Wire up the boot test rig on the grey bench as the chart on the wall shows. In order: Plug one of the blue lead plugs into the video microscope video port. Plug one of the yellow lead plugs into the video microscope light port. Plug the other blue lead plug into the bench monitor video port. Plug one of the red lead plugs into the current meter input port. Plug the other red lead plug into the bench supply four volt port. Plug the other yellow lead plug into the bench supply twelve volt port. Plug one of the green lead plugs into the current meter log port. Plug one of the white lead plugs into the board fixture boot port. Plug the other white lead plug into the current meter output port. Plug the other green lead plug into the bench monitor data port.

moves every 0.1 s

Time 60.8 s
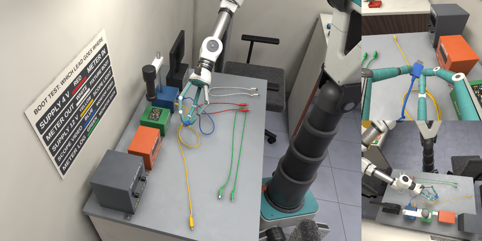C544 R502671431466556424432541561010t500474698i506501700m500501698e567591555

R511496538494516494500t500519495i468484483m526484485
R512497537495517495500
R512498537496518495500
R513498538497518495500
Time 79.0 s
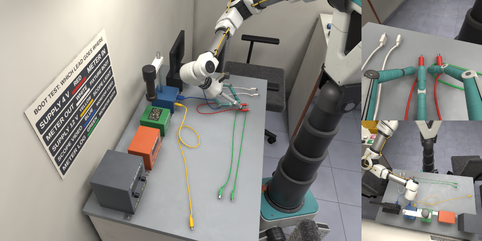C544 R561700481573568509473540412028t500480700i518509699m518490679e562613539

hold
R502498500498500500500
R503496500496500500500
R503496500496500500500
hold
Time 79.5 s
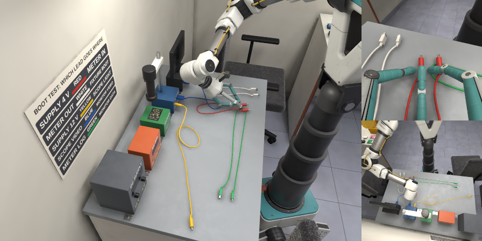C544 R561700481573568507473537411027t500480700i517510699m518490679e563612540

hold
R501498499
hold
hold
Rt500512497i486492495
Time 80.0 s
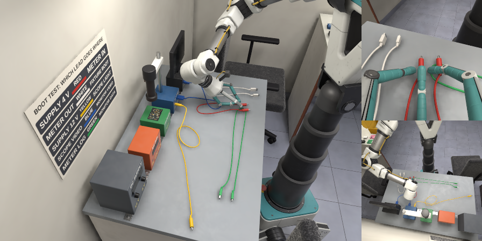C544 R561700481573569506473536411027t500481700i517510699m518490679e563612541

hold
Rt500511498i487492495
Rt500510499i488493495
Ri488492494
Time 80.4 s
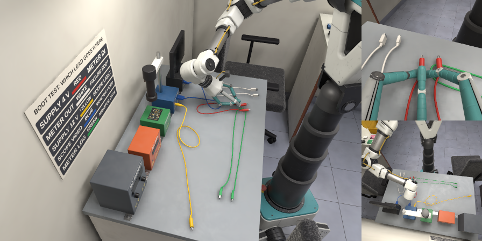C544 R561699481573569506473536411010t500493698i504504695m518490679e563612541

Rt500511498
Rt500510497
Ri494494497
hold
hold
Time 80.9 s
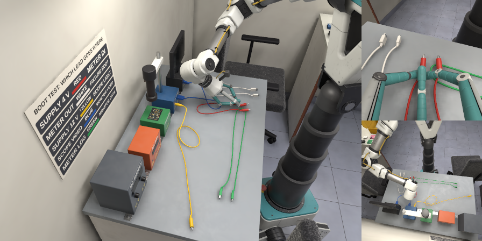C544 R561699481573568506473536411007t500494698i502503693m518490679e563612541

R502488500
R501475498501500502500
R493458492502501507500
R483448484503501511500
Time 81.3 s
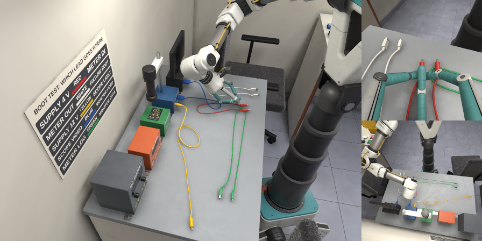C544 R560694481571570507472537411006t500496698i501504694m518490679e563609543

R478452481503501512500
R483468485502501509500
hold
hold
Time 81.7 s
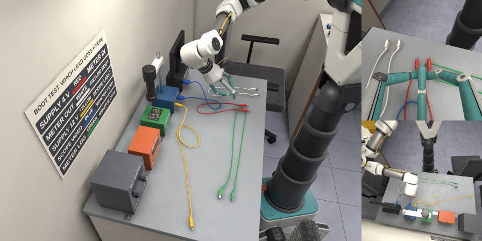C544 R554682476563577508467535412006t500496698i501504694m518490679e560605544

hold
Rt500495501i503498503
Rt500490501i510502504
Rt500490501i511503504
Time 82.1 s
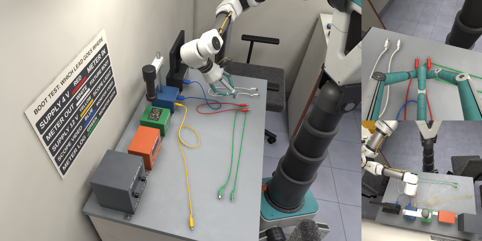C544 R554682476563577508467535412011t500491699i504503696m518490679e560605544

Rt500494501i509505504
hold
Ri502501501
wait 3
R507509503500500496500
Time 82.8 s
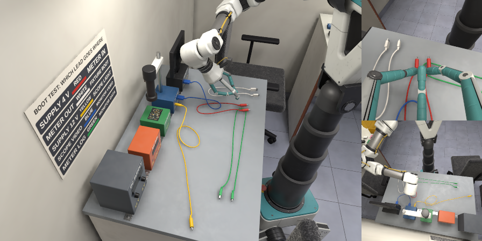C544 R554682476563577508467535412021t500485700i513508699m518490679e560605544

R512520508501501493500
R518534512501502489500
R520542513501502489500
R516542510500501492500
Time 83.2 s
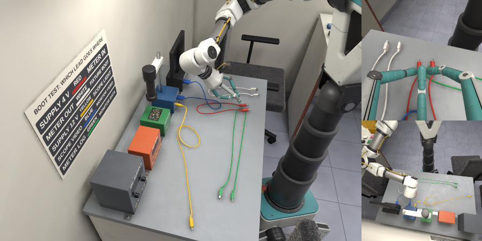C544 R558690479570571507469539413021t500485700i513508699m518490679e562609542

R510537506
R504524502500500499500
hold
hold
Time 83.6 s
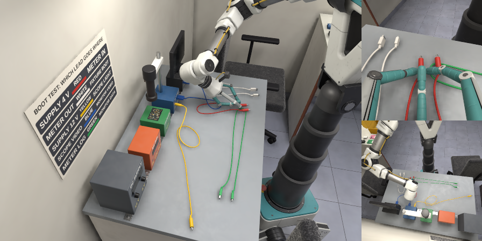C544 R561700481573568507471540413021t500485700i514508699m518490679e563613540

hold
hold
R501500499
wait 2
R501499500498500500500
R501499500496500500500
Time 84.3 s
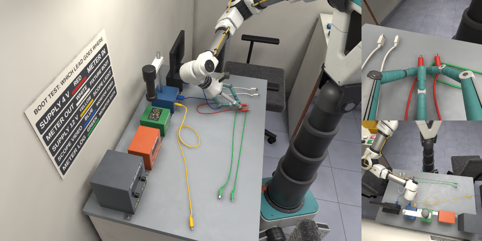C544 R561700481573568507471540413022t500485700i514507699m518490679e563613540

R501498501496500500500
hold
hold
R501499499
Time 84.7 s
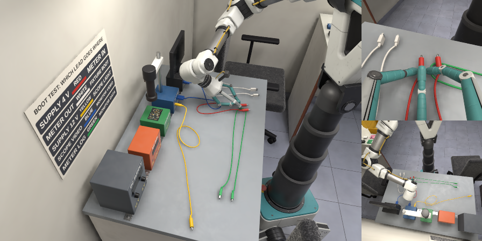C544 R561700481573568504471537412022t500485700i514508699m518490679e563612541

hold
hold
Rt500513497i486492495
hold
Rt500513496i486493494
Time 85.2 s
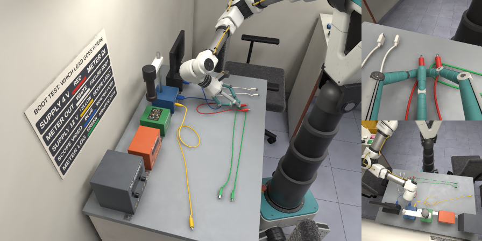C544 R561700481573568504471537412012t500492699i508505698m518490679e563612541

Rt500514495i487492494
Rt500514494
Rt500513495
Ri487490494
